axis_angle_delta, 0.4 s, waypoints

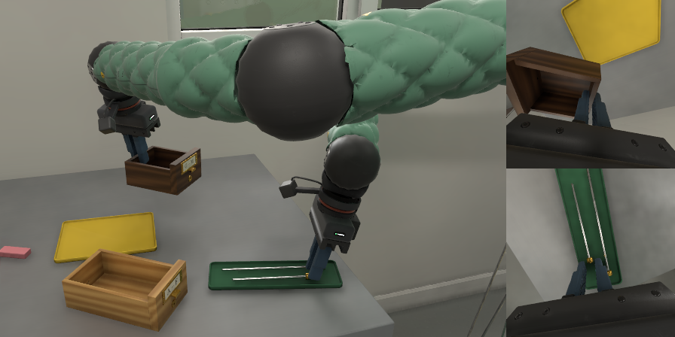R 435 487 28, 18 13 -97, 60 -80 0, 17. L 848 496 143, 6 -25 -97, 98 21 0, 8. Camera 143 1114 517, 51 -76 -40, -83 -56 1

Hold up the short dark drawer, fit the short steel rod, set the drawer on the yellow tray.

right position: 0.0 0.0 -0.8; rotation: 0.89 0.19 0.42 0.1
left position: 0.0 0.0 0.1; rotation: -0.19 0.98 -0.03 0.2; gripper: 0.0
